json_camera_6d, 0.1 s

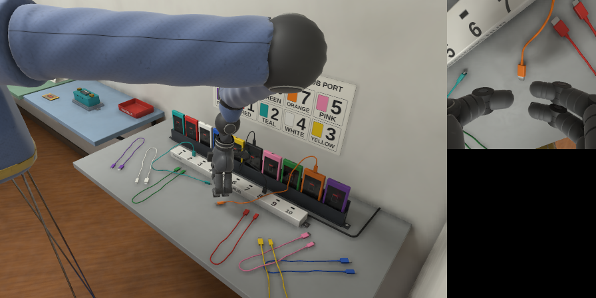R -20 136 1135, -12 82 56, 21 58 -79, 18, tips 0 -21 159, 15 19 160, -15 20 160. Base. Camera 1661, 1 -84 -54
{"arm": {"position": [-0.020, 0.136, 1.135], "rotation": [0.970, -0.021, 0.243, 0.210, 0.575, -0.790], "gripper": 0.018, "thumb": [0.000, -0.021, 0.159], "index": [0.015, 0.019, 0.160], "middle": [-0.015, 0.020, 0.160]}, "base": [0.000, 0.000, 0.000]}

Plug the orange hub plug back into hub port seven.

{"arm": {"position": [-0.023, 0.141, 1.139], "rotation": [0.969, -0.025, 0.244, 0.213, 0.578, -0.787], "gripper": 0.018, "thumb": [0.000, -0.021, 0.159], "index": [0.015, 0.019, 0.160], "middle": [-0.015, 0.020, 0.160]}, "base": [0.000, 0.000, 0.000]}
